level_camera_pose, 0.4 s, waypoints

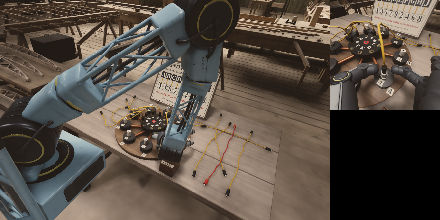R 61 659 742, 3 50 86, 100 1 -4, 29, tips 0 -27 157, 30 119 161, 0 25 160, -30 118 163. Base. Camera 1621, 3 56 83, 100 -6 0
R515665435503550586600501496029t500500500i500500500m500500500r500500500 B500500500

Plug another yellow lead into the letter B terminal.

R515665435502582557600500496028i500505496m500499500r500505496
